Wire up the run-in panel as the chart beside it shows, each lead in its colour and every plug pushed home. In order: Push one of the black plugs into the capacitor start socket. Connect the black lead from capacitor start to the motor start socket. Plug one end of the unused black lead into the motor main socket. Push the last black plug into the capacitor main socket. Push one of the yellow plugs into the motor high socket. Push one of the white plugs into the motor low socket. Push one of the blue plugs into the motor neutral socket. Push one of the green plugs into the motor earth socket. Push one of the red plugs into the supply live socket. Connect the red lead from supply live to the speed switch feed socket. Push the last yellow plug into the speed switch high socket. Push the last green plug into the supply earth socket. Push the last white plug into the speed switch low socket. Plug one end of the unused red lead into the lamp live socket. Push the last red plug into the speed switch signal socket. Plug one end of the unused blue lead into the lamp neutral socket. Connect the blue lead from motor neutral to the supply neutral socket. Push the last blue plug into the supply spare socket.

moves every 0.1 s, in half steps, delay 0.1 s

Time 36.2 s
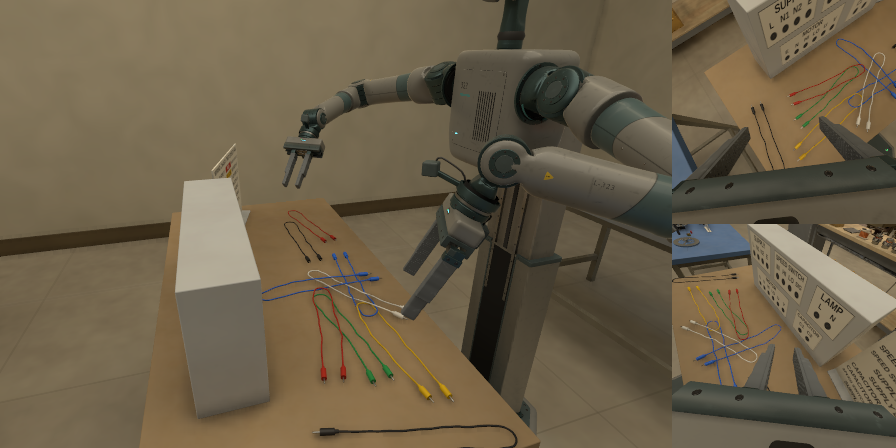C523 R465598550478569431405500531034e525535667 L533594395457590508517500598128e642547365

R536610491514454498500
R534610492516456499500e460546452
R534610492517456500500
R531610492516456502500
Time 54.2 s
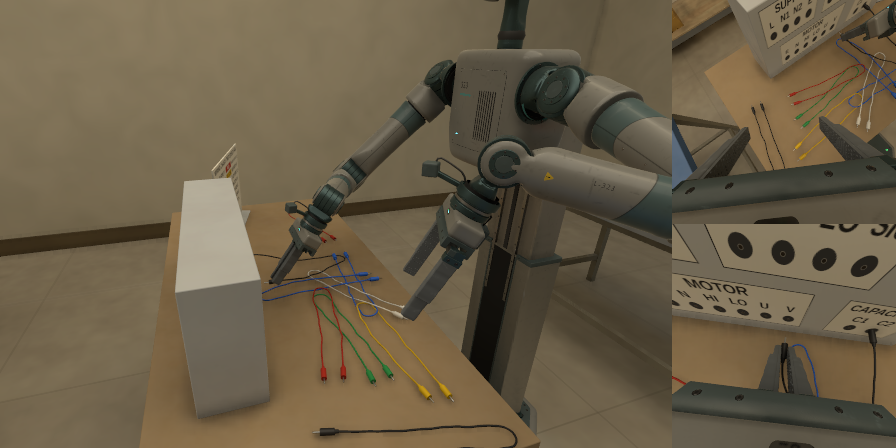C523 R457643481445582483469499595012e512594576 L533594395457590508517500598128e642547365

R476500495
hold
hold
hold
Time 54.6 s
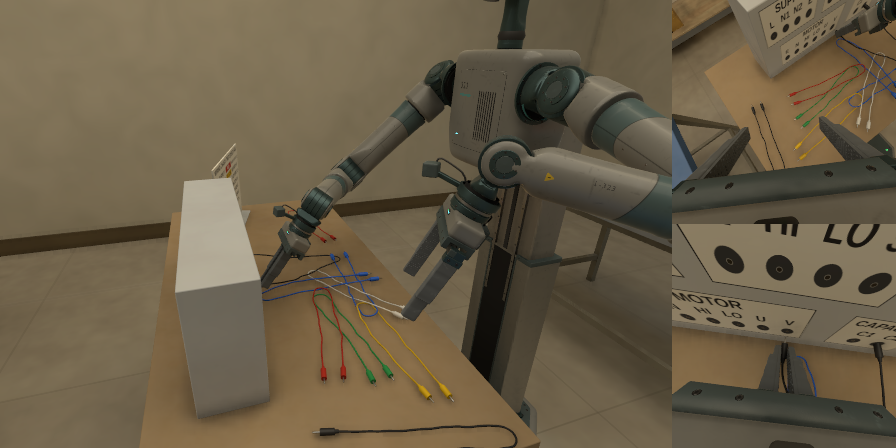C523 R451644479445582482469500595012e510592574 L533594395457590508517500598128e642547365

hold
R494498503
R487496501
R483496500
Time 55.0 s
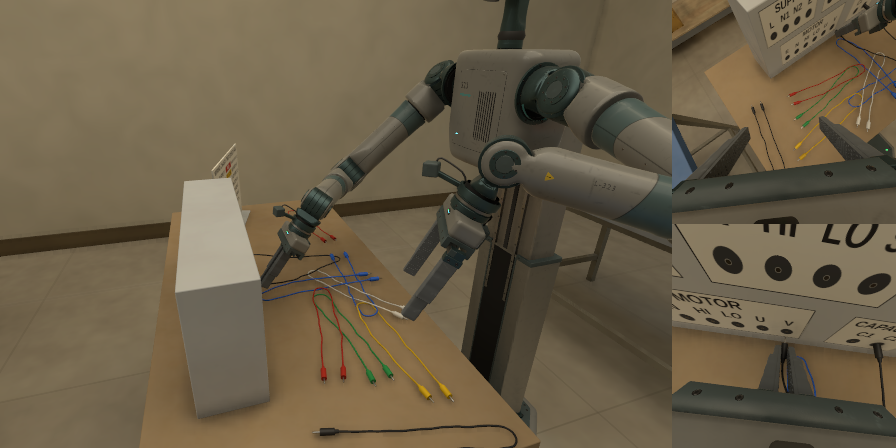C523 R451644479445582482468500595012e510592574 L533594395457590508517500598128e642547365

R483496497
R485496495
R486496497
R490498498
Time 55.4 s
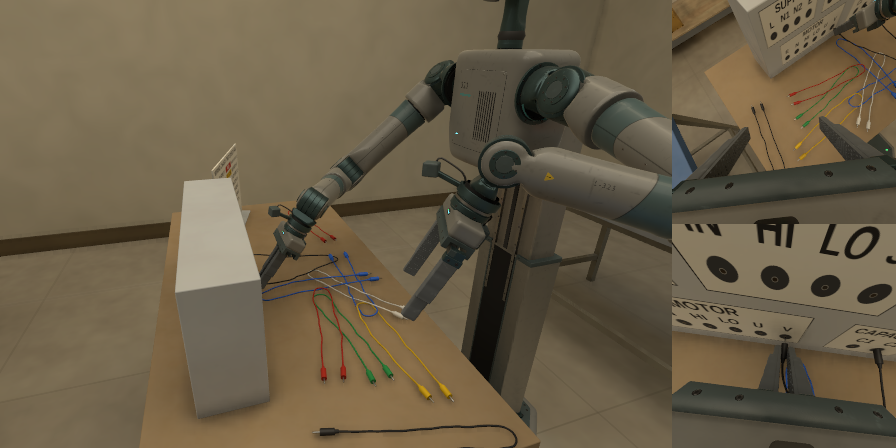C523 R448644479445582482468500595012e509591573 L533594395457590508517500598128e642547365

R493498501
hold
hold
hold
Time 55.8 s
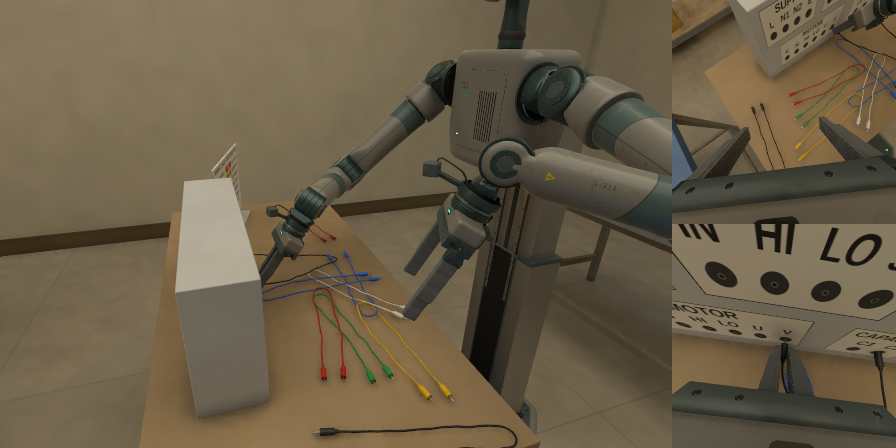C523 R447644478446582482468500595012e509591572 L533594395457590508517500598128e642547365

R489498500
R483498497
R479498495
R476498495
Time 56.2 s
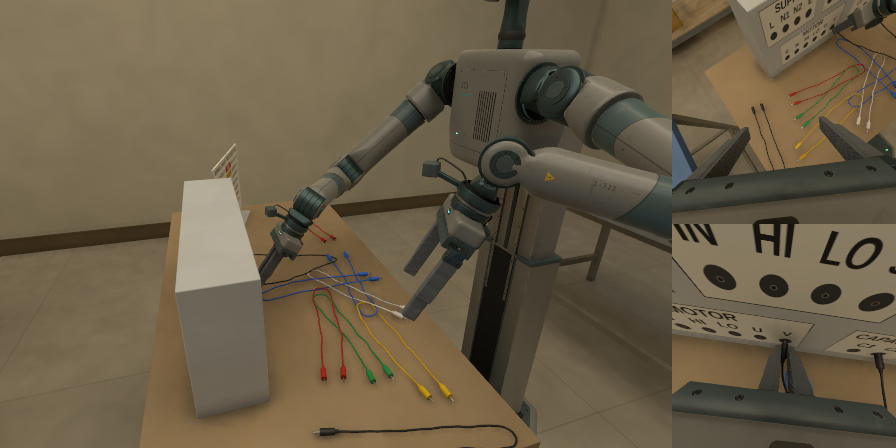C523 R446644478446582482468500595012e509590571 L533594395457590508517500598128e642547365

R476498495
R483498497
R492498500
R497498503
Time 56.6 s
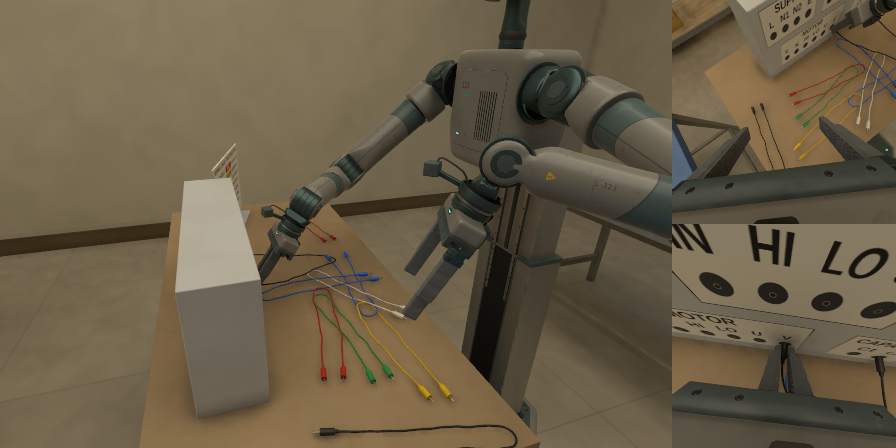C523 R445644477447583483468500595012e508589570 L533594395457590508517500598128e642547365

hold
R500498503
hold
hold
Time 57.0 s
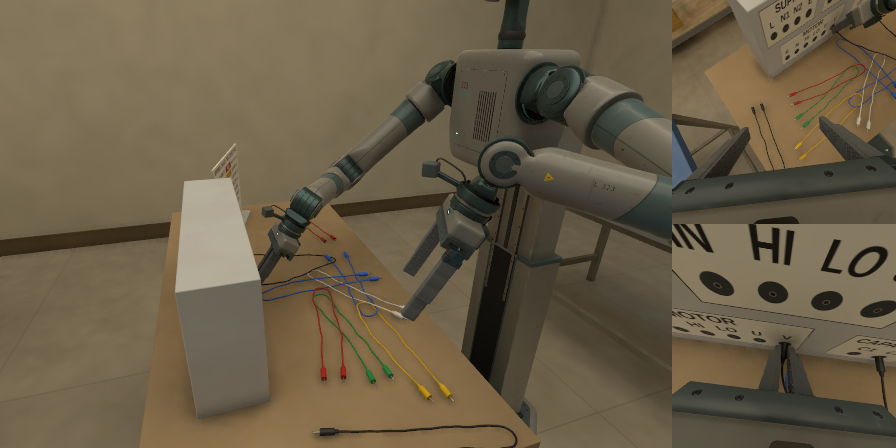C523 R445644477446582482468500595012e508590570 L532594395457590508517500598128e642547365

hold
R503498503500500500500
hold
hold
hold
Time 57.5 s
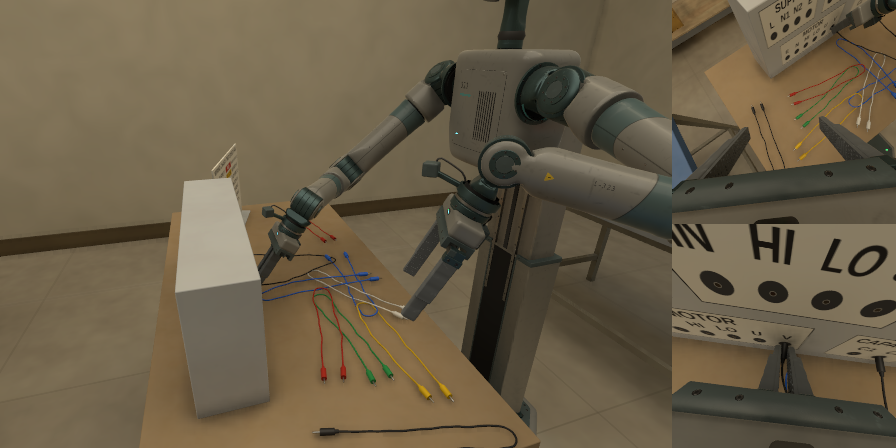C523 R445644477446582482468500595012e508590571 L533594395457590508517500598128e642547365

R503498503500500500515
hold
hold
hold
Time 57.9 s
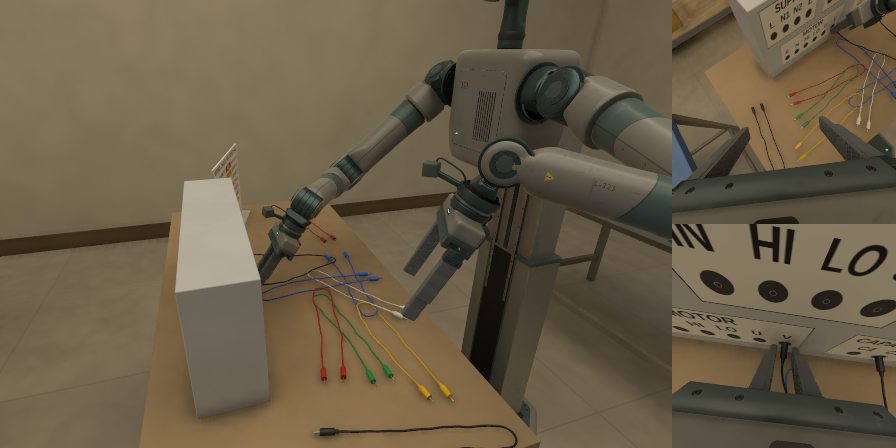C523 R445644478446582482468500595027e509590571 L533594395457590508517500598128e642547365

R507490504499500501500 L499502501500500500460
R524472510 L489514497499498501460
R549454520 L476534490498494504460
R581442530 L458560479500490506460
R605438544e510514548 L446582472500486508460
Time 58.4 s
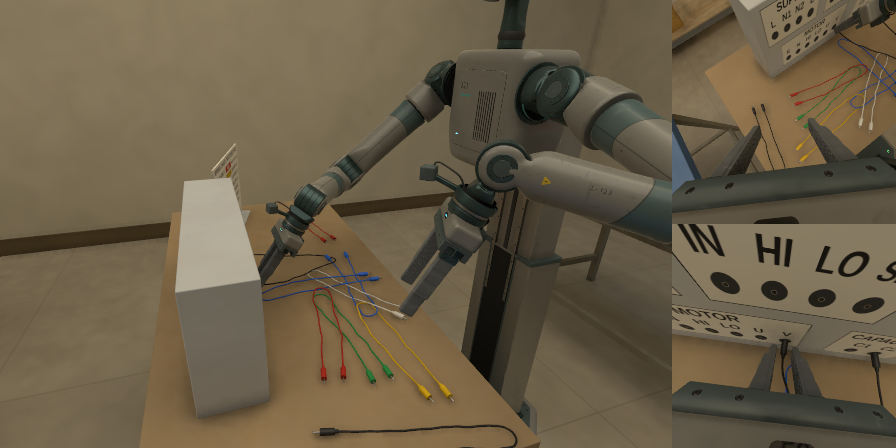C523 R448641479446582482468500595027e509591573 L531596394456590507516500599088e641549366

R612438559500498500500 L434596466501484510475
R601440580501494499500 L429602463500484511500
R575444605503490494500 L425606461500484511500
R548450626503486492507 L425606461500482511500
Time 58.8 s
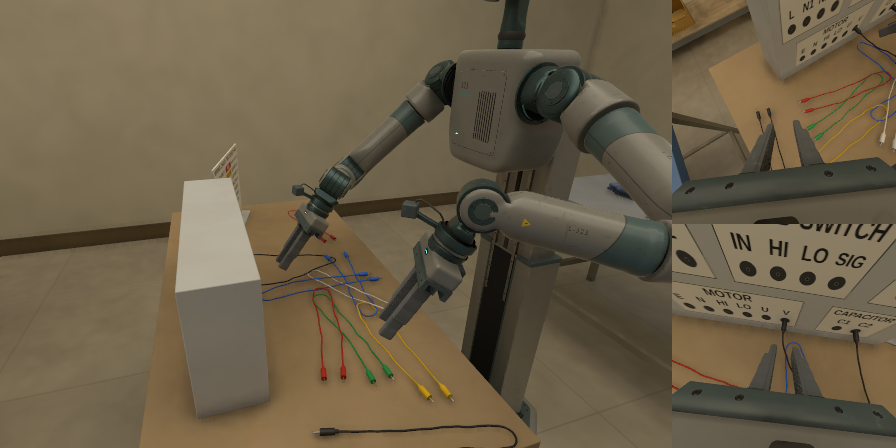C523 R465631487445582481467500594027e511593583 L521611389452587505509500600034e637562370

R523456638504482490500e491462638 L425608461498482513500
R512460643504480490500 L427606461497482511500
R506460646506478489500 L430604464498484510500
R506460646506478489500 L436594470497486508500
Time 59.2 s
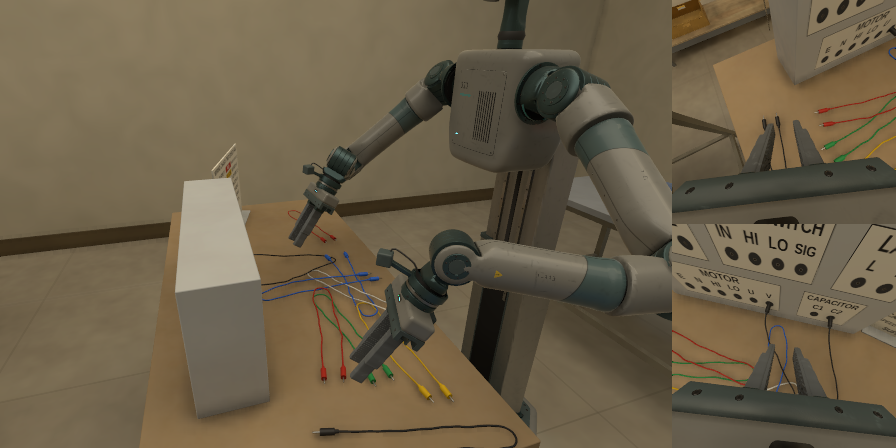C523 R471623510452585477457500590034e511587610 L507631381446584499498500600034e628578379

R503460646506478489500 L447580479
R503462646506478492500 L459560489498494504500
R503462649506478492500 L476536495
R505460647506480492500
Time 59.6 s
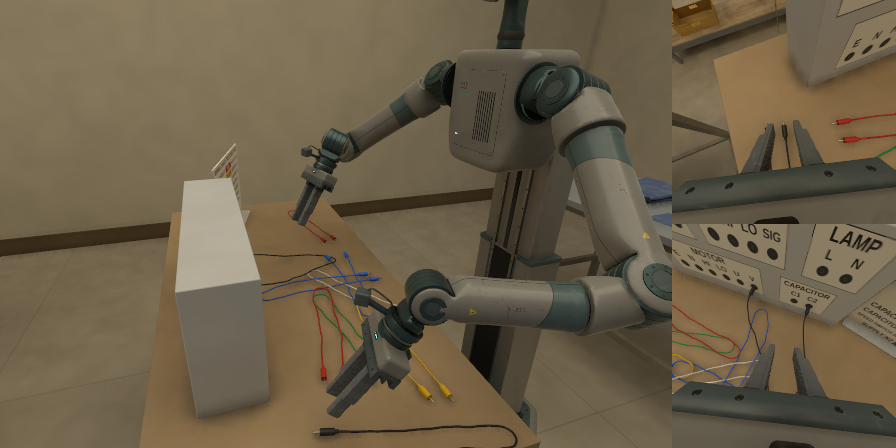C523 R471617533459588474446500584034e514574635 L498644378443582497494500600034e621585384

R503458646507480490500e543388638
R505460644507480490500
R502460644507478490500
R504460643506478492500
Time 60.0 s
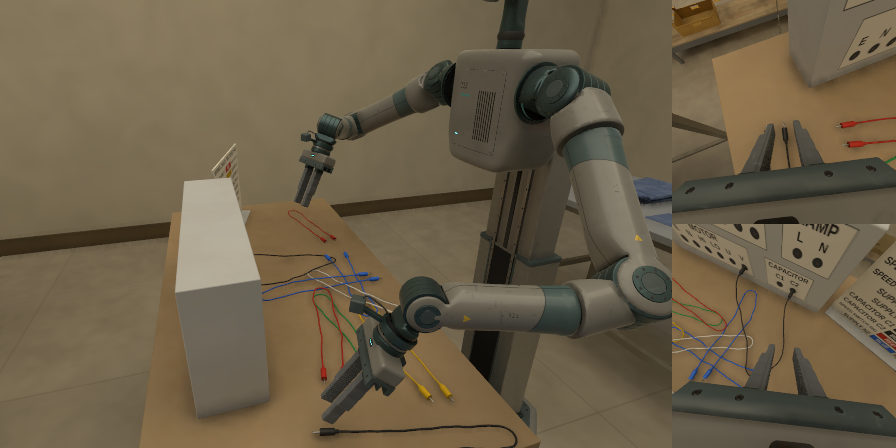C523 R471611554466590474438500578034e520561652 L497645378443582496493500600034e621586384

R504460643506480492500
R504462632507482493500
R503470605506486494500
R502478575504488496500
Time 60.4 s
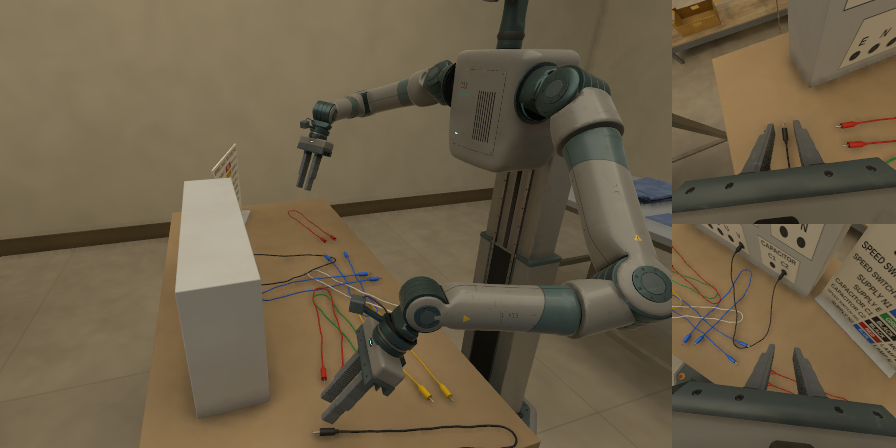C523 R472605580474593473428500570034e534538672 L497645378443582496493500600034e621586384

R502486551
R501490533
hold
R503496509500498500500
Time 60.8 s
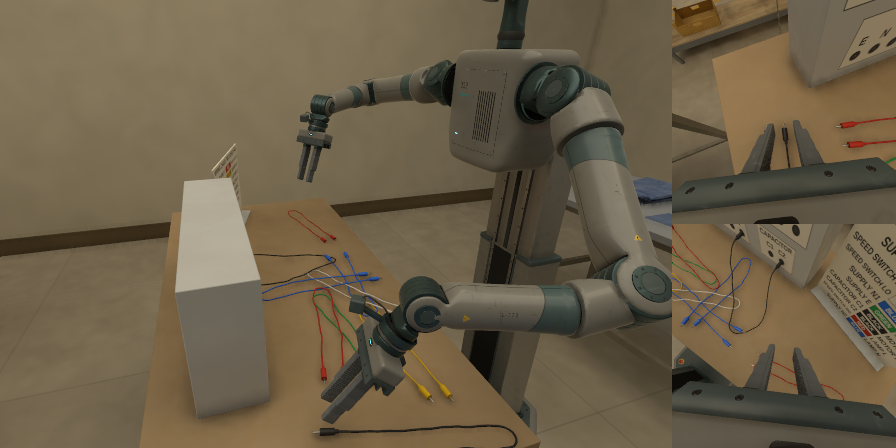C523 R472602588476594474426500567034e537532674 L497645378443582496493500600034e621586384

hold
hold
R503498500
hold
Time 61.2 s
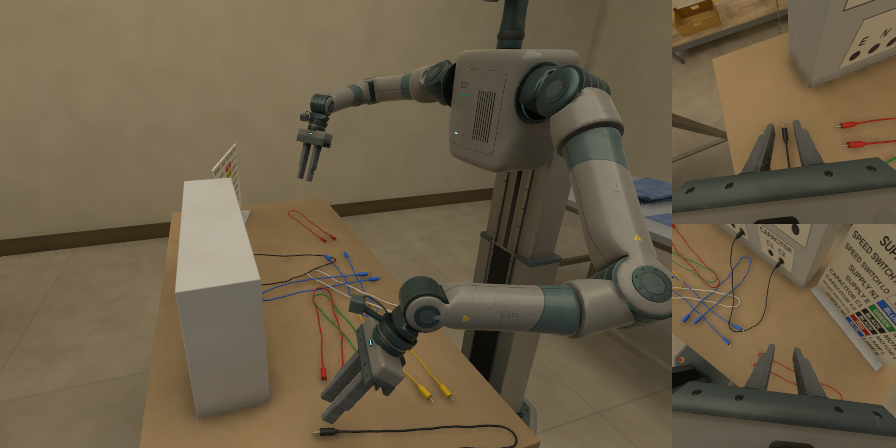C523 R472602589477594473425500566034e538531675 L497645378443582496493500600034e621586384

hold
L503498497
R503498497
L503498497
L503498497
R504498499
hold
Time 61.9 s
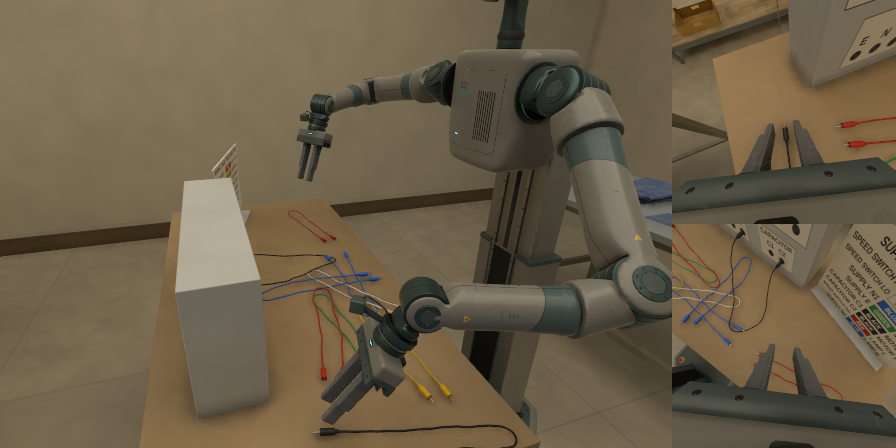C523 R472602588477594473425500566034e537532675 L497645377443582496493500600034e621586384

hold
L503518500500500500496
L503540500
L501560501
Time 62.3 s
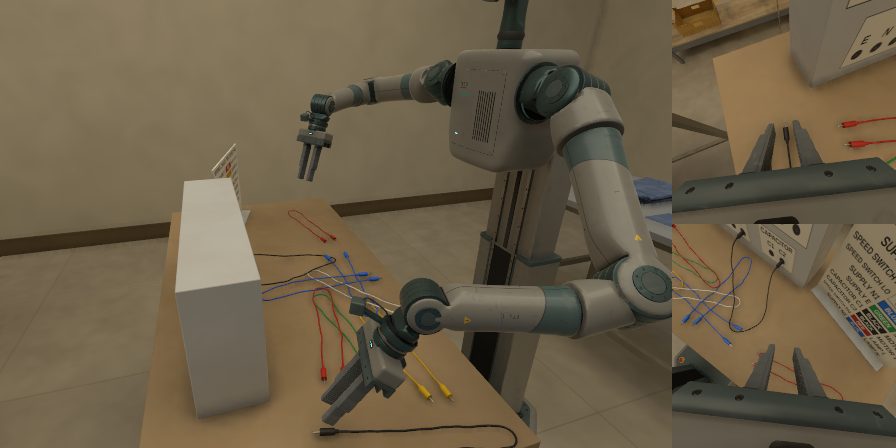C523 R472602588477594473425500566034e538532675 L498646377443582496493500600030e621586384

L501566499
L503558500
L503546500
L503526500
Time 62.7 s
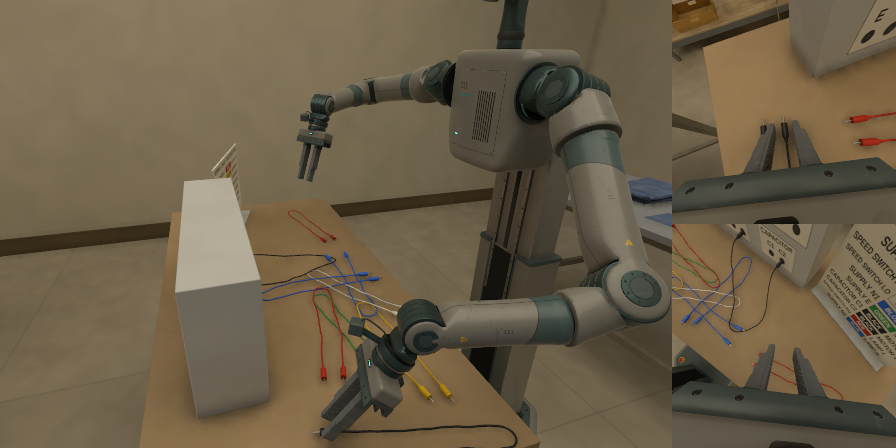C523 R472602588477594473425500566034e538532675 L497656377443582496493500600030e620589387

hold
hold
L503500500499500501470
hold
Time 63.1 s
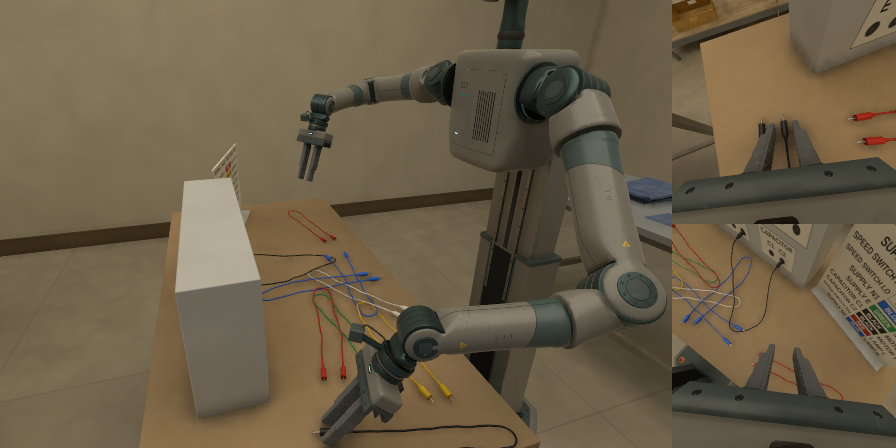C523 R472602588477594473425500566034e538532675 L498659377443582496493500600030e620590388

hold
hold
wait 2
L501476501501498499500
L500448506
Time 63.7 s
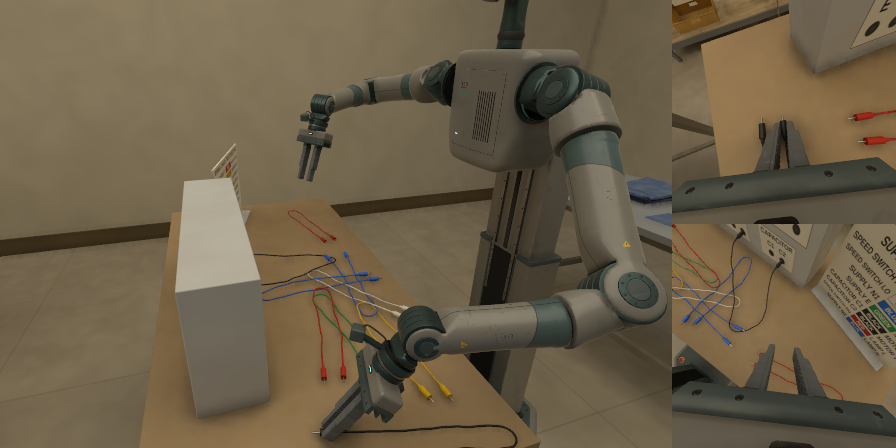C523 R472602588477594473425500566034e537532675 L498659377442582496493501600012e620591388

L494420525
L490412554500496500500
L484428587500494500500
L477450613500492500500
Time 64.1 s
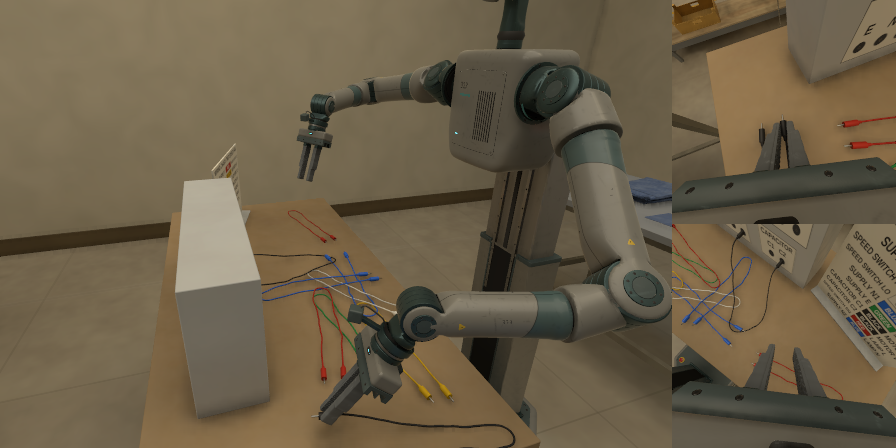C523 R472602588477594473425500566034e538532675 L497649380443582495492500600012e620589387

L473468628501492499500
L471476632501490499500
L470478634500490500500
L471478635500490500500
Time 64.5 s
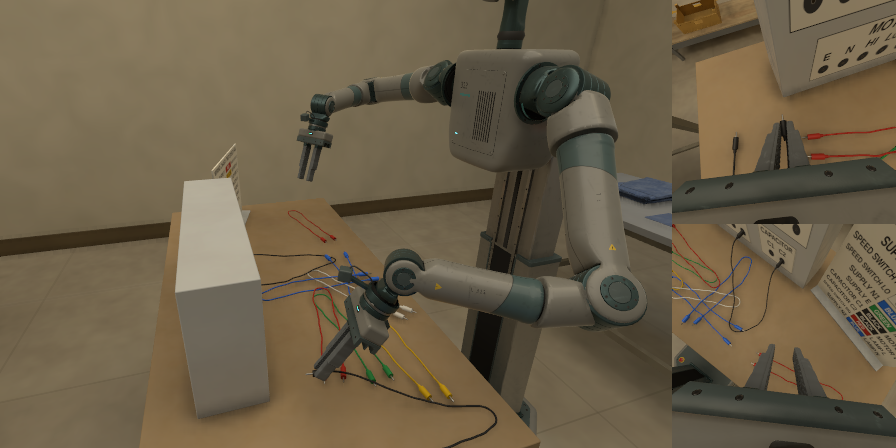C523 R472602588477594473425500566034e537532675 L492642402444582492486500599012e612597396

L473478637500490500500
L474480635500490500500
L473480634501490499500
L473480634501490499500
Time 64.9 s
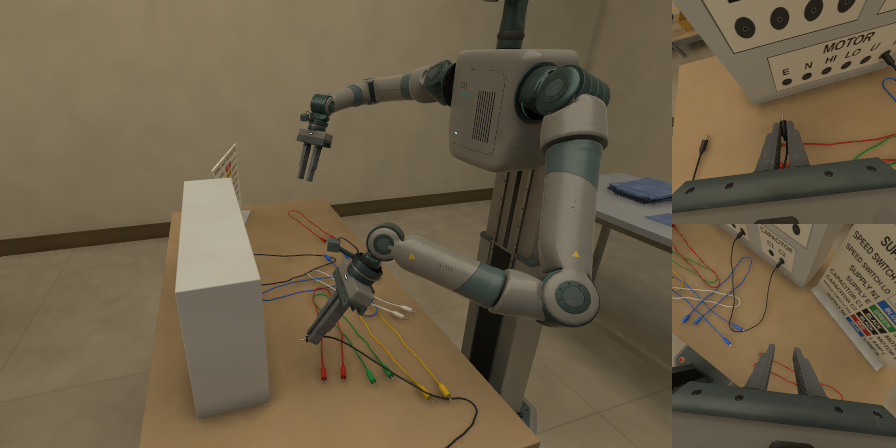C523 R472602588477594473425500566034e537532675 L488640422444582489481500598012e605603405

L473478634500490500500
L473480634500490500500
L473478634500490500500
L473480634500490500500
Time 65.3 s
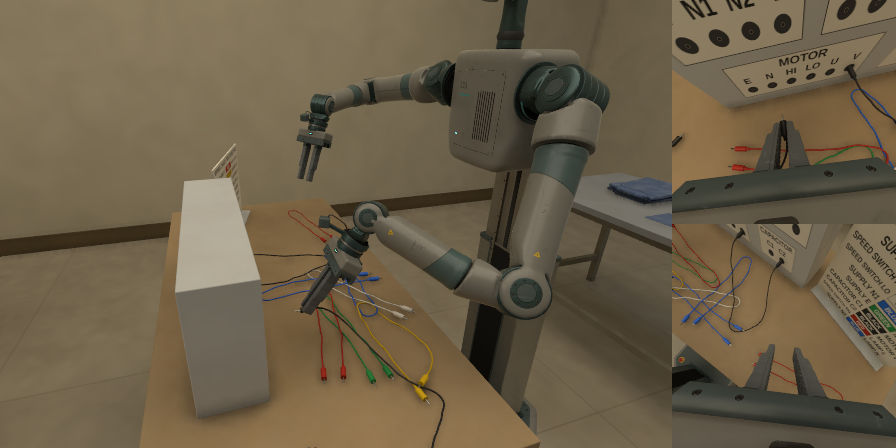C523 R472602588477594473425500566034e537532675 L483637444446583486476500597012e593609420

L467484631500490500500
L459490625501490499500e424500603
L440510593501492499500
L422532557
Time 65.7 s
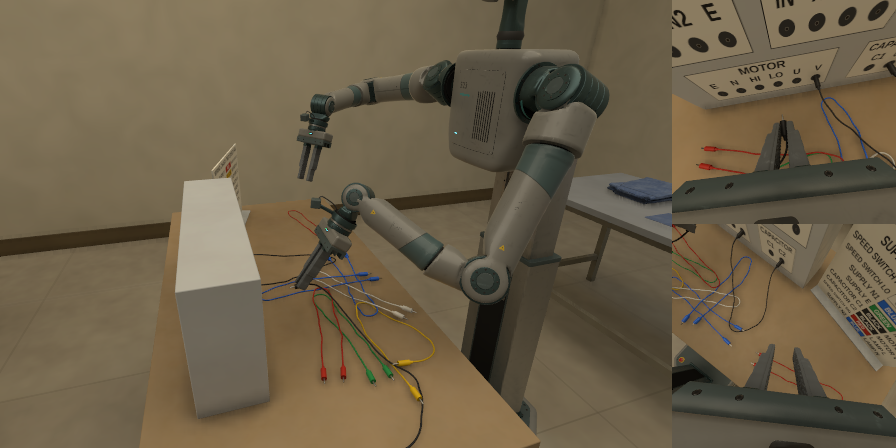C523 R472602588477594473425500566034e537532675 L477634465447583483470500595012e581611438

L412546518
L411548491501498501500
L420536477
L434520474
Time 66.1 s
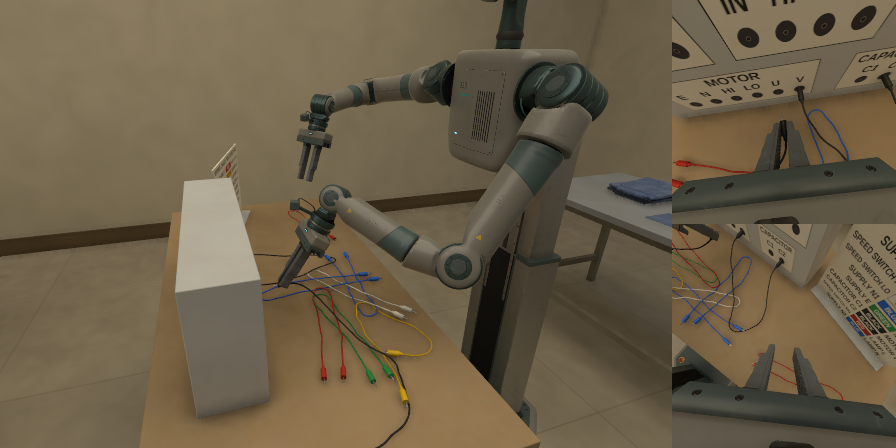C523 R472602588477594473425500566034e537532675 L463641472448584482468500595012e571608446

L458506482
L479500490
hold
hold
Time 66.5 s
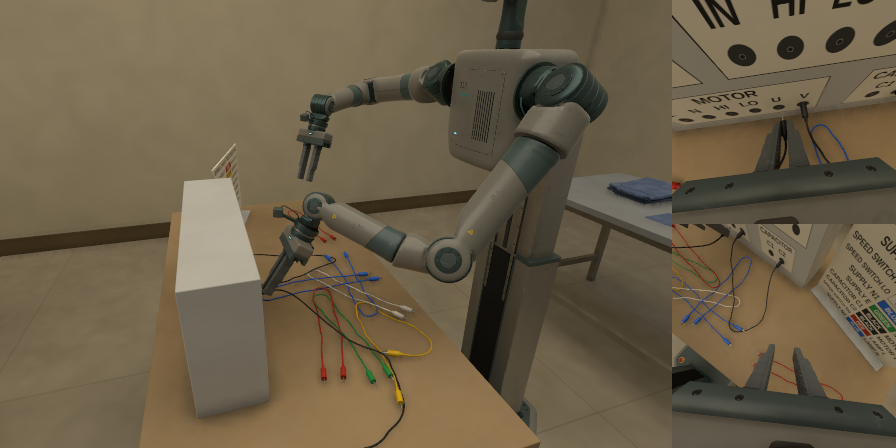C523 R472602588477594473425500566034e537532675 L455643469448583482467500595012e566605447

hold
hold
hold
hold
hold
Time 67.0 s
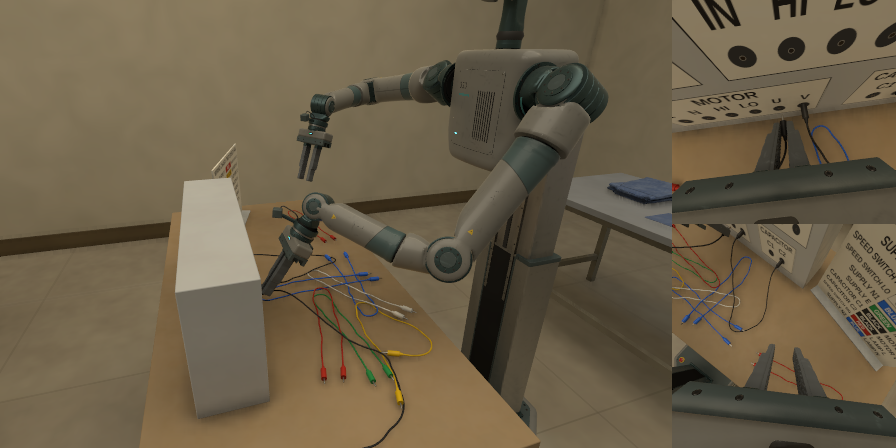C523 R472602588477594473425500566034e537532675 L454644469448583482467500595012e566605447

hold
L502498496
L499500493
L496500490
L496500490
L493498490
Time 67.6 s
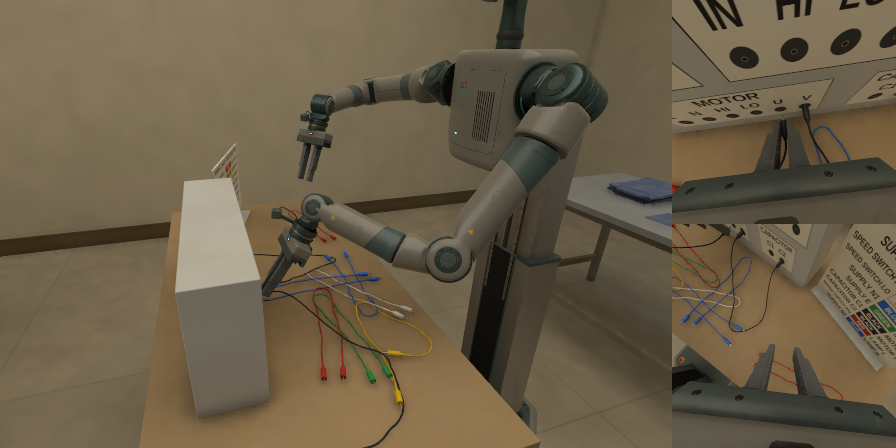C523 R472602588477594473425500566034e537532675 L454644468448583482467500595012e566605447

L489498491
L487498493
L486498494
L490496496
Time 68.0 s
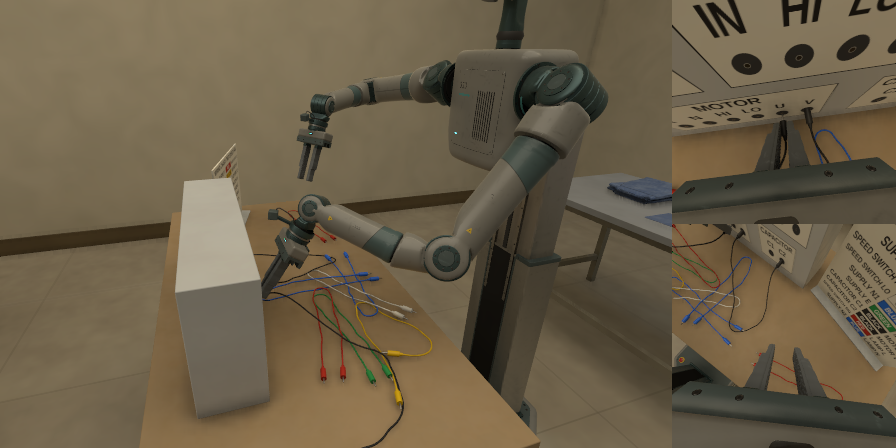C523 R472602588477594473425500566034e537532675 L452644466448583482467500595012e565604447

hold
hold
hold
L493498496
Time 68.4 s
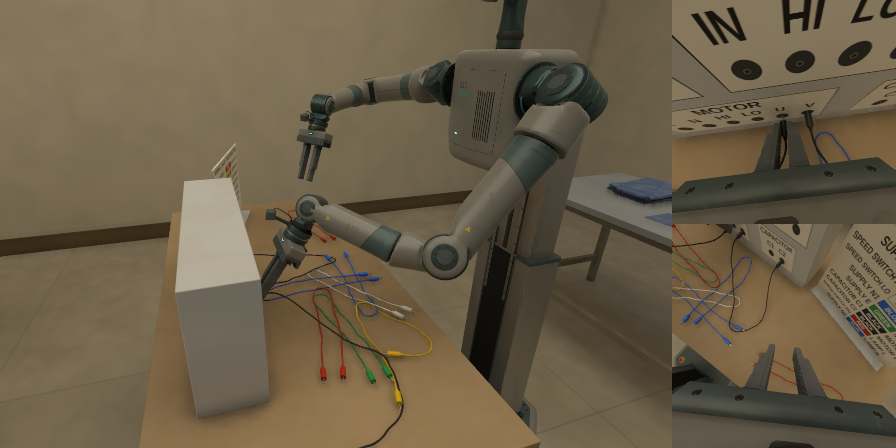C523 R472602588477594473425500566034e537532675 L451644466448583482467500595012e564603447

L485498493
L480498491
L479498490
hold
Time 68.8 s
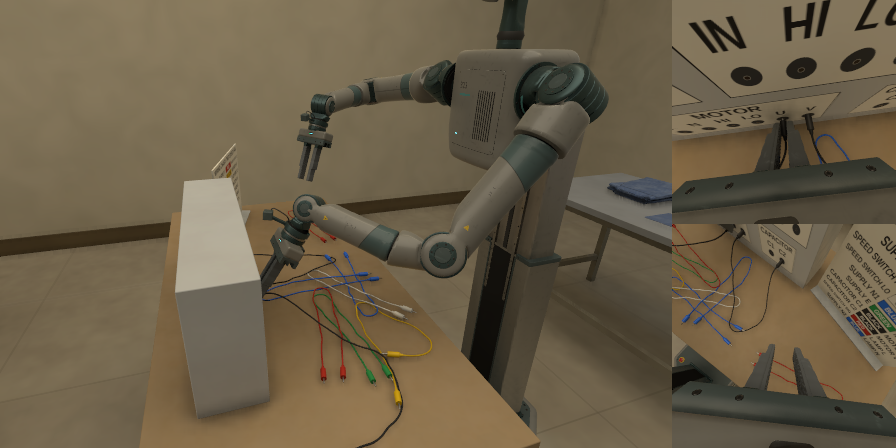C523 R472602588477594473425500566034e537532675 L449644466448584482467500595012e562602447

hold
L497498497
L504498499
R501498499 L506498500
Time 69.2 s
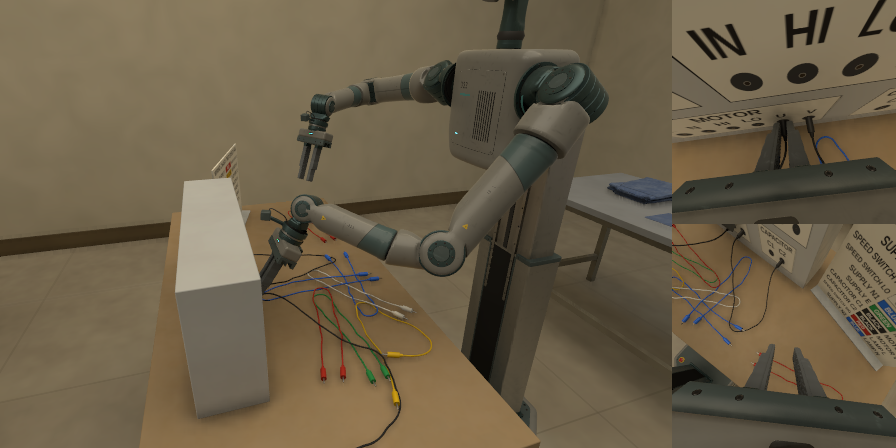C523 R472602588477594473425500566034e537532675 L448644465448584482468500595012e562602447

hold
hold
hold
hold
L506498500500500500515
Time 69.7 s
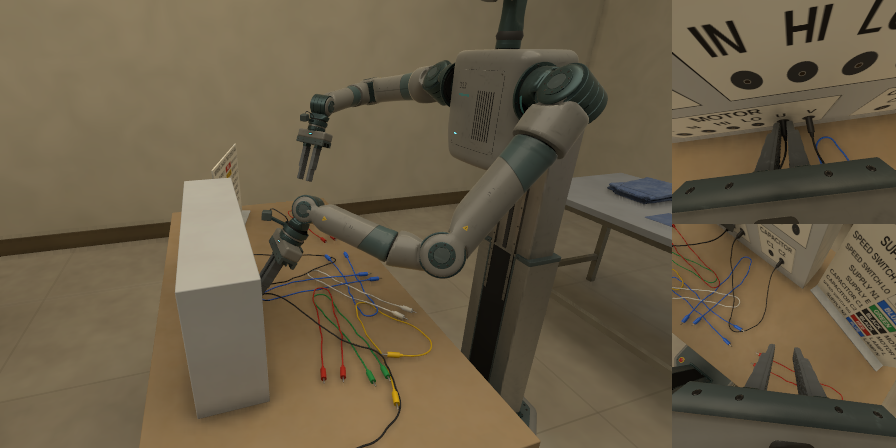C523 R472602588477594473425500566034e537532675 L448644465447583482467500595012e562602447

hold
L504498499
hold
L504496499e494496494
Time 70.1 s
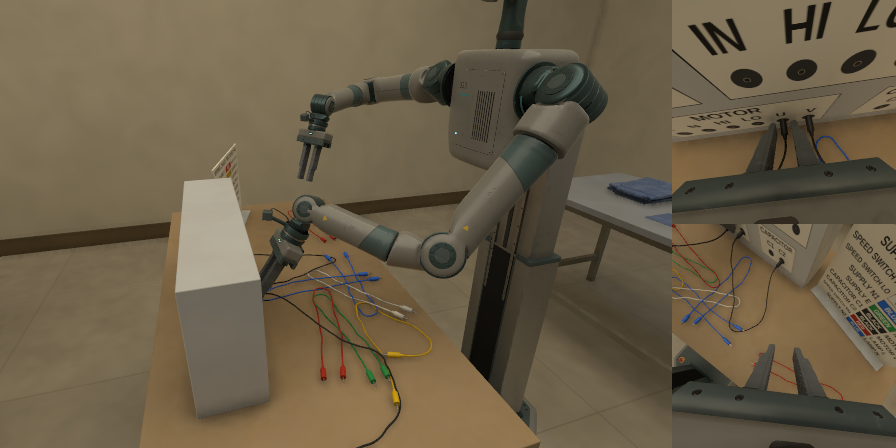C523 R472602588477594473425500566034e538532675 L449644465447583482467500595027e562602447

L521480505
L544460511
L576446522
L601442528
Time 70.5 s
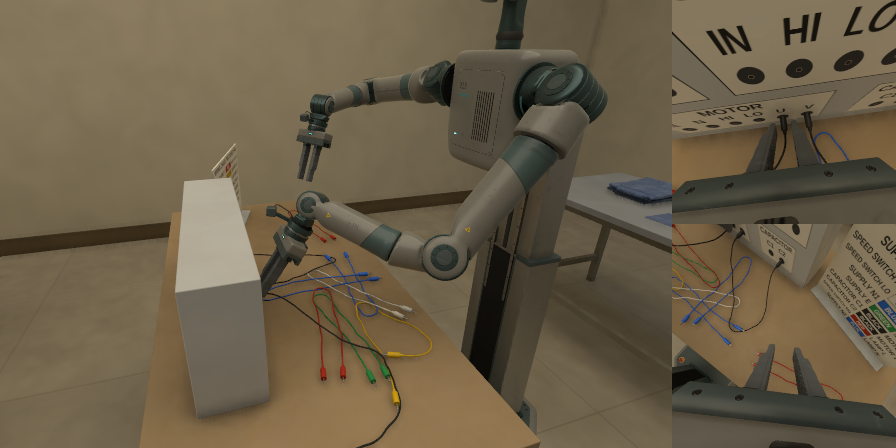C523 R472602588477594473425500566034e538532675 L452641467447583482468500595027e563603446

L620444519499500499500
L625448497499502499500
L606466452e567520442
L581484411500502500507e569508418
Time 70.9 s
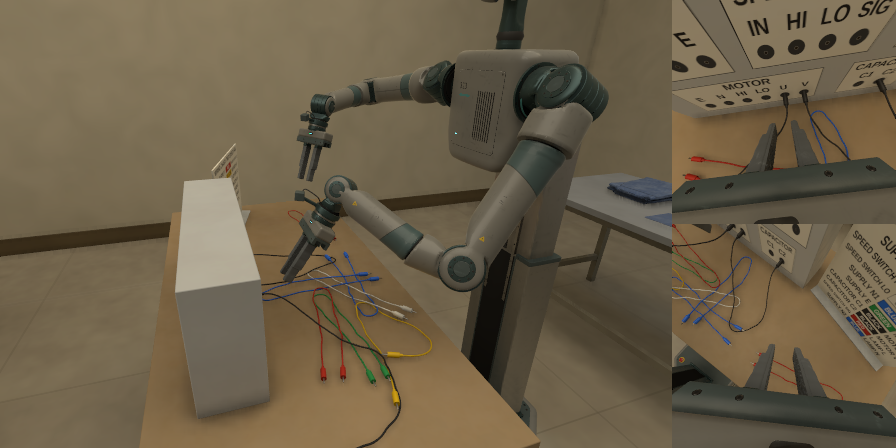C523 R472602589477594473425500566034e538532675 L470632469447583482468500595027e573608443

L558500378500502500500
L544508364500504500500
L537510359
L535510359499504501500
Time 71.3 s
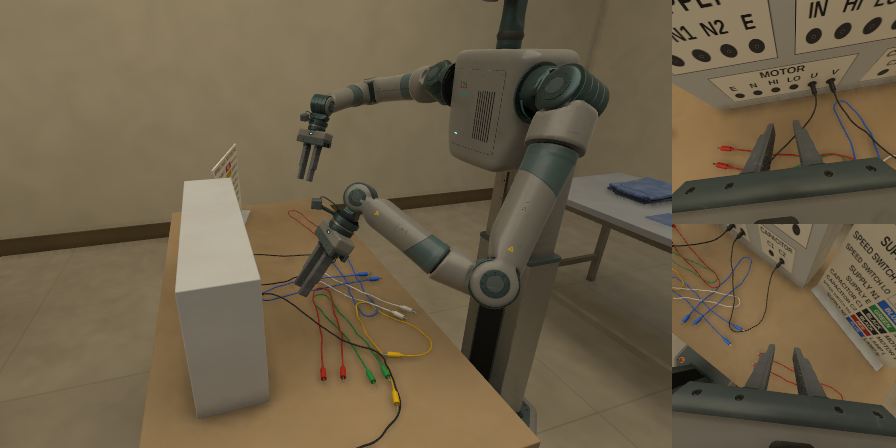C523 R472602588477594473425500566034e537532675 L480632450447583483470500595034e584609429

L535512359499504501500
L535512357
L535512357500504500500
L535512357e567462414
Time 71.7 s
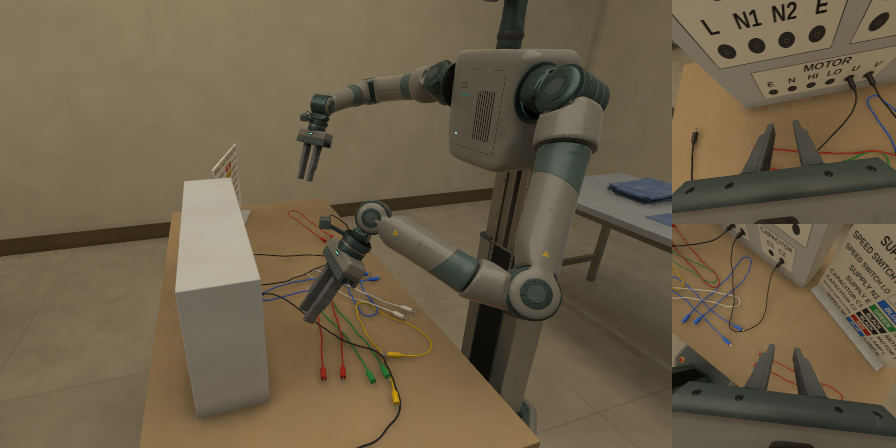C523 R472602588477594473425500566034e538531675 L485634427446583484472500596034e596606414

L533510358499504501500e564458417
L533510358
L533512358500504503500
L533510358
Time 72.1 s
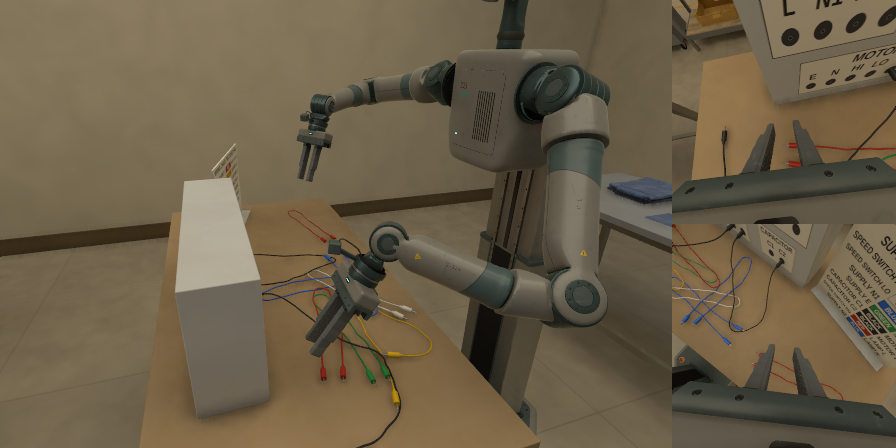C523 R472602588477594473425500566034e538532675 L490636404446583485474501597034e607600400

L536512358500504503500
L535512359
L532516362499504501500
L523520370
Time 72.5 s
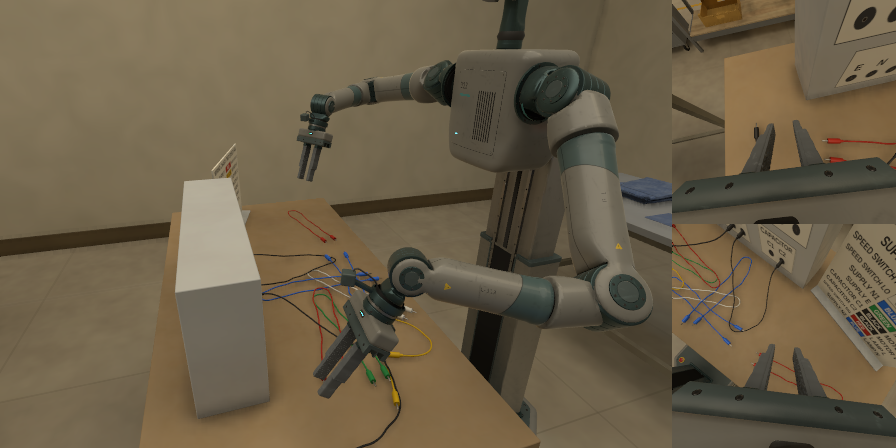C523 R472602588477594473425500566034e538532675 L495638382444582486476500597034e616592390

L508530401
L493536435
L489530469
L493518487500500500500
